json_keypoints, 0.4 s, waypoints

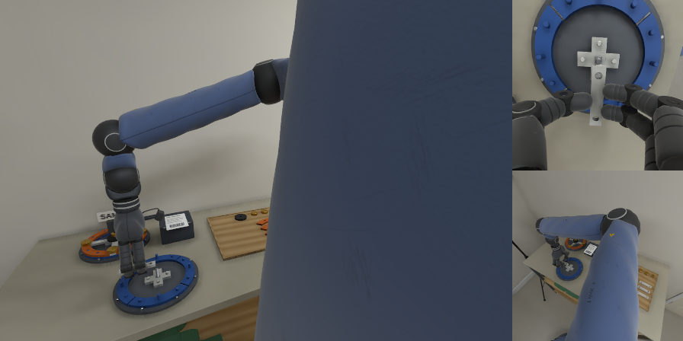R 702 220 66, 0 0 -100, -99 14 0, 11, tips 0 -18 159, 15 15 160, -15 15 160. Base. Camera 64 229 491, 82 -51 -26, -53 -85 -1
{"arm": {"points": [702.7, 220.7, 186.3, 717.5, 218.4, 66.3, 687.3, 222.5, 66.3], "thumb": [0.0, -17.7, 158.8], "index": [15.2, 15.3, 160.2], "middle": [-15.2, 15.4, 160.1]}, "base": [0.0, 0.0, 0.000]}

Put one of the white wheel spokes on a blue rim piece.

{"arm": {"points": [703.3, 230.1, 164.4, 713.9, 229.3, 44.5, 694.1, 232.0, 44.4], "thumb": [0.0, -10.2, 154.2], "index": [15.2, 9.9, 157.5], "middle": [-15.2, 9.9, 157.5]}}
